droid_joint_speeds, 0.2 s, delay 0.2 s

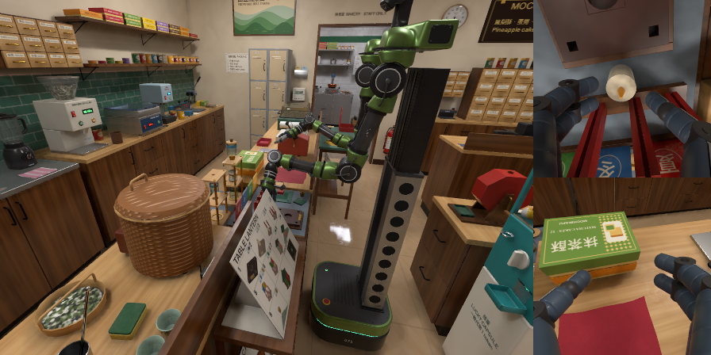R joints 24 -8 118 48 -72 52, 571 -337 1139, 82 -24 -53, -20 -97 14, 65, tips 0 -42 145, 12 41 146, -12 41 146. L joints -9 6 90 140 90 81, 517 225 965, 0 0 -100, 26 96 0, 48, tips 0 33 145, 12 -32 147, -12 -32 147. Torso joints 818. Base. Camera 298 1261 1611, 20 -88 -42, -97 -22 1

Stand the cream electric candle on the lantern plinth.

[0.00, 0.00, 0.00, 0.00, 0.00, 0.00, 0.48, 0.000, 0.000, 0.000, 0.000, 0.000, 0.000, 0.000, 0.000, 0.000, -0.01, 0.01, -0.11, 0.00, -0.07, 0.07, 0.74, 0.000, -0.014, 0.000, 0.000, 0.014, 0.000, 0.000, 0.014, 0.000, 0.000, 0.000, 0.000, 0.00]
